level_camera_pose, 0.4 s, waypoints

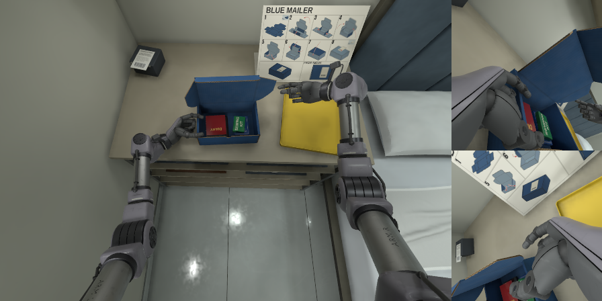R 214 604 476, -98 21 -1, 14 71 69, 40, tips 15 9 125, 24 84 126, 5 44 75, -11 40 66, -27 37 60. L -100 694 375, 100 7 4, 5 -12 -99, 40, tips 15 -9 124, 24 -84 125, 5 -43 74, -11 -40 66, -27 -37 59. Base. Head -9 69. Camera 1576, 0 93 36, 100 0 0
R554651369402521499514571569040t500500500i500500500m500500500r500500500l500500500 L475674344600507504505488401040t500500500i500500500m500500500r500500500l500500500 B500500500 E500500

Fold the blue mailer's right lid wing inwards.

R553651371402522499515571569040i500499500m500501499 L475675344600507504505488401040t500500501i500499500 E501500
